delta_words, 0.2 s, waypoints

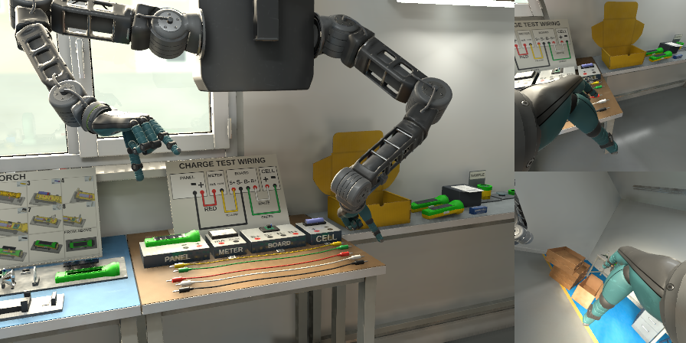R -197 154 894, 49 85 -16, 73 -51 -46, 72, tips 15 -12 123, 15 106 124, 6 43 75, -10 40 66. L 293 408 1220, 50 85 18, 32 1 -95, 72, tips 15 12 123, 15 -106 124, 6 -43 75, -10 -40 66. Base. Camera 543, 0 19 98, 100 2 0

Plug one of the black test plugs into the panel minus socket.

R right 40 down 30 away 40 tipnear 2 ccw 15 tipright 4 close 1t500500500i500500500m500500500r500500500 L down 1 tipnear 1 open 1t500500500i501500500m500500500r500500500 B500500500
